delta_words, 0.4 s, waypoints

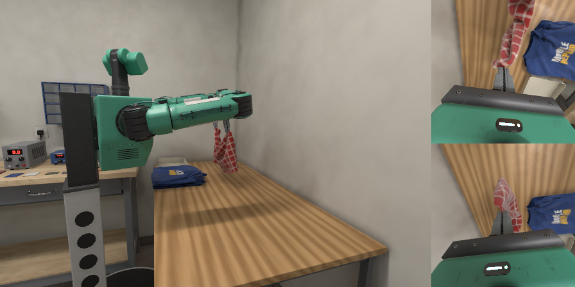R 72 106 1223, 15 99 4, -95 15 -28, 3. L 3 106 1468, 14 99 4, -95 15 -28, 2. Base. Camera 477, 0 15 99, 100 -1 0

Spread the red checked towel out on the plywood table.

R right 24 down 6 near 69 tipaway 0 close 1 L right 17 down 5 near 47 tipaway 0 close 2 B500500500
